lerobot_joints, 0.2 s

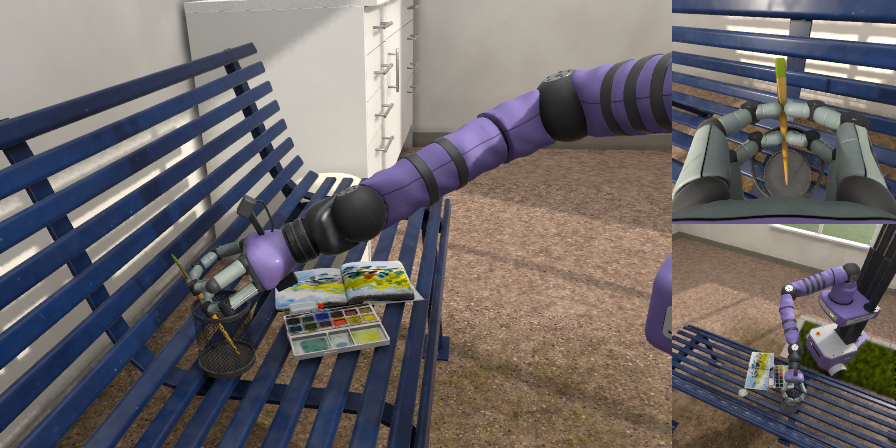R joints 11 102 71 88 2 -15 -9, 608 474 122, 40 84 -37, 90 -43 0, 2, tips 18 -10 131, 18 8 131, -18 9 131, -18 -9 131. Torso joints 319. Camera -95 672 510, 78 -48 -39, -54 -84 -5
{"j1.pos": 11.4, "j2.pos": 102.1, "j3.pos": 71.2, "j4.pos": 87.5, "j5.pos": 2.2, "j6.pos": -14.6, "j7.pos": -8.6, "grip.pos": 2, "thumb_x.pos": 18.4, "thumb_y.pos": -9.7, "thumb_z.pos": 130.5, "index_x.pos": 18.4, "index_y.pos": 8.4, "index_z.pos": 131.0, "middle_x.pos": -18.4, "middle_y.pos": 9.0, "middle_z.pos": 130.9, "ring_x.pos": -18.4, "ring_y.pos": -9.4, "ring_z.pos": 130.9, "t1.pos": 318.7}

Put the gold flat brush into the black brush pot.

{"j1.pos": 11.4, "j2.pos": 102.0, "j3.pos": 71.2, "j4.pos": 87.5, "j5.pos": 2.2, "j6.pos": -14.7, "j7.pos": -8.6, "grip.pos": 1, "thumb_x.pos": 18.9, "thumb_y.pos": -10.2, "thumb_z.pos": 130.5, "index_x.pos": 18.4, "index_y.pos": 8.4, "index_z.pos": 131.0, "middle_x.pos": -18.4, "middle_y.pos": 9.1, "middle_z.pos": 131.0, "ring_x.pos": -18.4, "ring_y.pos": -9.4, "ring_z.pos": 130.9, "t1.pos": 318.7}
